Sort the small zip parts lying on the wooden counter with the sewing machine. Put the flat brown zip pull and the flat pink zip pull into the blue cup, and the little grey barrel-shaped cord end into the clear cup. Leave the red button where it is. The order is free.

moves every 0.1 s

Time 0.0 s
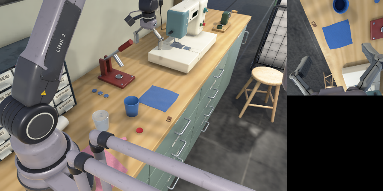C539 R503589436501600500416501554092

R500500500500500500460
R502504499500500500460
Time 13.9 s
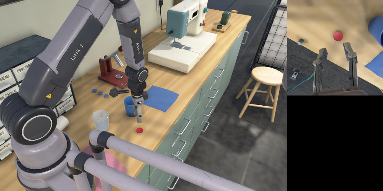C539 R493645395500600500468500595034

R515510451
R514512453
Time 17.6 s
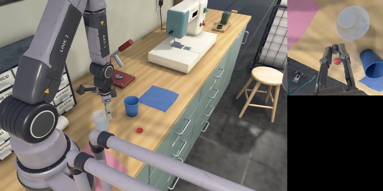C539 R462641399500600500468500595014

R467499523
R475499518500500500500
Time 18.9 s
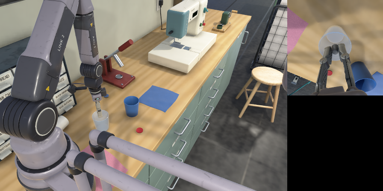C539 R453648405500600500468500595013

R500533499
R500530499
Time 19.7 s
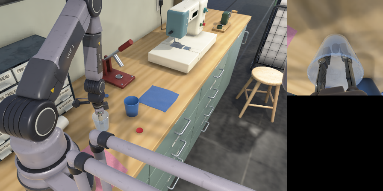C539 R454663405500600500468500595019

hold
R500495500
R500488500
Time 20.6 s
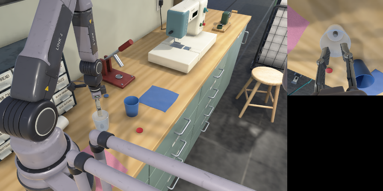C539 R454641405500600500468500595027

R500464501500500500540
R500469500500500500540
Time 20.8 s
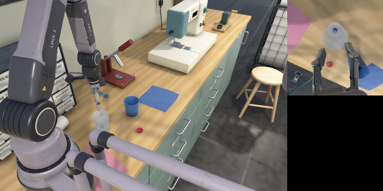C539 R454633405500600500468500595043

R500477500500500500540
R500485500500500500540
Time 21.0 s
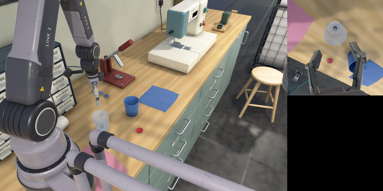C539 R454627405500600500468500595061

R500493500
hold
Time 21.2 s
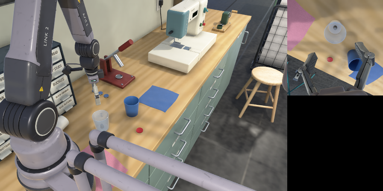C539 R454625405500600500468500595079

hold
R500500500
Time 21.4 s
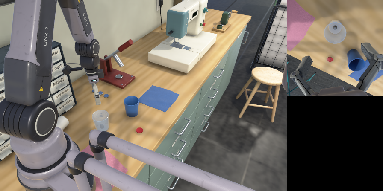C539 R454625405500600500468500595092

hold
hold
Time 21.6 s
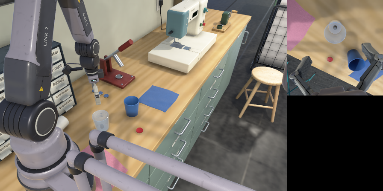C539 R454625405500600500468500595092

hold
hold
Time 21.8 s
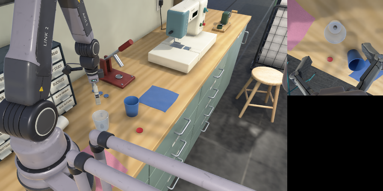C539 R454625405500600500468500595092

hold
hold
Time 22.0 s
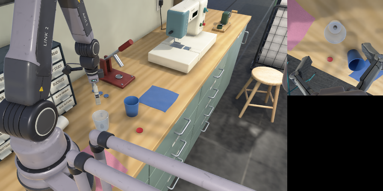C539 R454625405500600500468500595092

hold
hold
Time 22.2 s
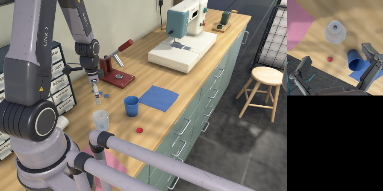C539 R454625405500600500468500595092

done
